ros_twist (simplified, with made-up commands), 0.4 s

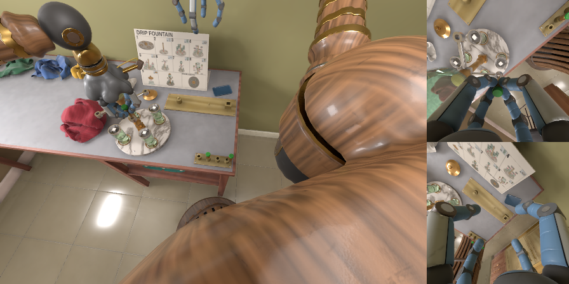R 740 -400 1267, 0 0 -100, -70 -71 0, 108, tips 0 -64 178, 64 0 179, 0 64 178, -64 0 179. L 585 20 1147, 8 2 -100, -65 -76 -7, 12, tips 0 15 178, 14 0 178, 0 -16 178, -17 0 178. Base. Camera 92 -38 1610, 39 -26 -89, -55 -83 0

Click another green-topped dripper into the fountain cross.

right_twist: {linear: {x: 0.000, y: 0.000, z: 0.000}, angular: {x: 0.00, y: 0.00, z: 0.00}}
right_gripper: {position: 0.108}
right_thumb: {thumb_x: 0.000, thumb_y: 0.000, thumb_z: 0.000}
right_index: {index_x: 0.000, index_y: 0.000, index_z: 0.000}
right_middle: {middle_x: 0.000, middle_y: 0.000, middle_z: 0.000}
right_ring: {ring_x: 0.000, ring_y: 0.000, ring_z: 0.000}
left_twist: {linear: {x: 0.001, y: 0.002, z: -0.025}, angular: {x: 0.01, y: 0.00, z: -0.01}}
left_gripper: {position: 0.000}
left_thumb: {thumb_x: 0.000, thumb_y: 0.000, thumb_z: 0.000}
left_index: {index_x: 0.000, index_y: 0.000, index_z: 0.000}
left_middle: {middle_x: 0.000, middle_y: 0.000, middle_z: 0.000}
left_ring: {ring_x: 0.000, ring_y: 0.000, ring_z: 0.000}
cmd_vel: {linear: {x: 0.000, y: 0.000}, angular: {z: 0.000}}
